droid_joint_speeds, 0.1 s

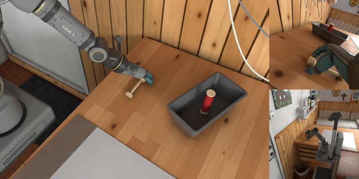R joints -9 33 -43 121 26 -7 51, 457 -280 874, 49 0 -87, 0 -100 0, 45, tips 12 10 104, 18 68 106, 3 69 105. Torso joints 527. Camera -72 -578 1532, 54 34 -77, 53 -85 0

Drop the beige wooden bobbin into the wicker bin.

[0.00, 0.00, 0.00, 0.00, 0.00, 0.00, 0.00, 0.70, 0.000, 0.034, 0.000, 0.000, -0.043, 0.000, 0.000, -0.043, 0.000, 0.000]
